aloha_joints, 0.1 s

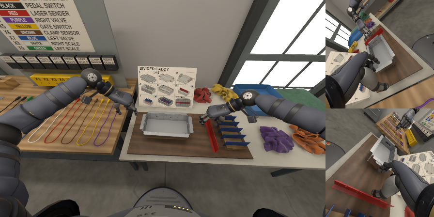R joints 79 63 -94 95 123 -57 -71, 486 -249 885, 0 6 -100, 4 100 6, 63, tips 15 10 124, 24 87 126, 7 88 125, -10 40 66, -21 39 60. L joints 66 55 -62 100 107 -76 -52, 487 197 959, 0 0 -100, 3 100 0, 47, tips 15 -4 124, 15 -89 125, 7 -44 75, -10 -40 66, -21 -39 60. Torso joints 682. Base. Camera 129 2 1393, 68 2 -74, 3 -100 0
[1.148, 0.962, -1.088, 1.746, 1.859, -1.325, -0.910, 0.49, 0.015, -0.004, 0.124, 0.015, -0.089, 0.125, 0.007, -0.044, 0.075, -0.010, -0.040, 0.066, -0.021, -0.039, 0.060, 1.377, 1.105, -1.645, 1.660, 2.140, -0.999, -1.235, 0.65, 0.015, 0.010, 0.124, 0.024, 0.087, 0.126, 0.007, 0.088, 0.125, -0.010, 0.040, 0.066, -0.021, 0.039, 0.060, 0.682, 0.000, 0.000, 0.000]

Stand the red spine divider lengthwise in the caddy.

[1.160, 0.962, -1.082, 1.732, 1.870, -1.351, -0.925, 0.49, 0.015, -0.004, 0.124, 0.015, -0.089, 0.125, 0.007, -0.044, 0.075, -0.010, -0.040, 0.066, -0.021, -0.039, 0.059, 1.347, 1.088, -1.660, 1.522, 2.218, -1.053, -1.414, 0.44, 0.015, 0.022, 0.124, 0.024, 0.075, 0.126, 0.007, 0.076, 0.125, -0.010, 0.040, 0.066, -0.021, 0.039, 0.060, 0.683, 0.000, 0.000, 0.000]
